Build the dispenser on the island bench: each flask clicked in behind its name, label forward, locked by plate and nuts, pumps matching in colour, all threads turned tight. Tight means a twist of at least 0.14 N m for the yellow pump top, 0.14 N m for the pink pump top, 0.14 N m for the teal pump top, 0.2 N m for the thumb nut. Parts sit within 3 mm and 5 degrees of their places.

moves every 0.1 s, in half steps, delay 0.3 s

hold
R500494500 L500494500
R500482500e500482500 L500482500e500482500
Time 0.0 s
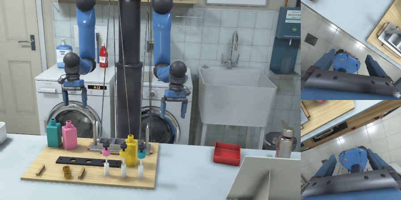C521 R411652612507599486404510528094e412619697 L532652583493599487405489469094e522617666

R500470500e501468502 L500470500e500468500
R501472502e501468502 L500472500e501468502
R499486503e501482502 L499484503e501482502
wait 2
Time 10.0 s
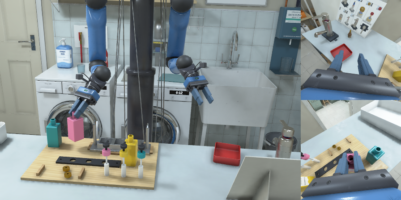C521 R426636545458561433415500553021e433613661 L566623561538557427411500454046e539607681

R595500468499462498500
R595500470499464498500
R593500475500464500500
R579500493502470499500
R564500516502476499500
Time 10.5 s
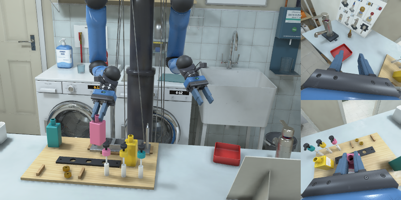C521 R452635535484561422402500520021e434613655 L566623561538557427411500454046e539607681

R543502545500484500500
R523504566499492498500
R511506562
R505508545
R501510525
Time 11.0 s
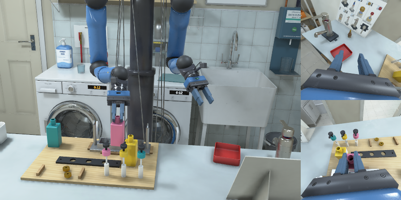C521 R473636538504561421400500494021e434613657 L566624560538557427411500454046e539607681

R501508508
hold
hold
hold
hold
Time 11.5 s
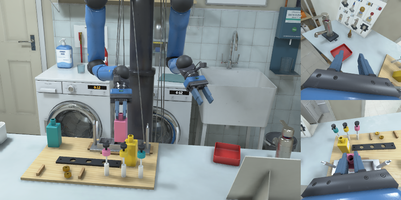C521 R474638547505561421400500494021e431613662 L566623561538557427411500454046e539607681

R498502501
R498506501
R498514501
R498520501
R500526500
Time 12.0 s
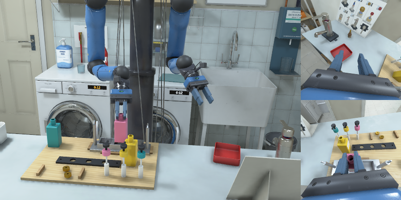C521 R474638547505561421400500494021e431613662 L566623561538557427411500454046e539607681

R500530500
R500524500
R500518500
R501514502
R499520503502500499500
